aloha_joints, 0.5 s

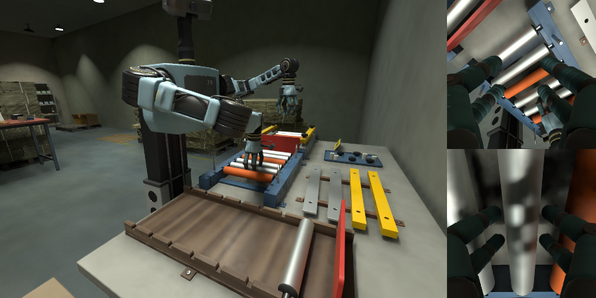R joints 71 -14 -101 88 -108 83 15, 264 156 38, -1 0 -100, 0 -100 0, 41, tips 18 -29 130, 19 29 131, -19 29 131, -19 -28 131. L joints 114 99 -94 122 -83 108 -14, 333 421 260, 0 0 -100, 78 -62 0, 40, tips 19 28 131, 19 -28 131, -19 -28 131, -19 27 131. Torso joints 809. Base. Camera 575 -630 379, -49 83 -28, 86 50 -3
[1.988, 1.730, -1.640, 2.132, -1.442, 1.890, -0.244, 0.36, 0.019, 0.028, 0.131, 0.019, -0.028, 0.131, -0.019, -0.028, 0.131, -0.019, 0.027, 0.131, 1.247, -0.241, -1.760, 1.541, -1.879, 1.456, 0.258, 0.37, 0.018, -0.029, 0.130, 0.019, 0.029, 0.131, -0.019, 0.029, 0.131, -0.019, -0.028, 0.131, 0.809, 0.000, 0.000, 0.000]

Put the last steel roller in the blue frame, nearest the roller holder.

[1.988, 1.730, -1.640, 2.133, -1.442, 1.890, -0.243, 0.36, 0.019, 0.028, 0.131, 0.019, -0.028, 0.131, -0.019, -0.028, 0.131, -0.019, 0.028, 0.131, 1.278, -0.228, -1.721, 1.577, -1.851, 1.492, 0.282, 0.42, 0.018, -0.031, 0.131, 0.019, 0.031, 0.131, -0.019, 0.031, 0.131, -0.019, -0.032, 0.131, 0.809, 0.000, 0.000, 0.000]
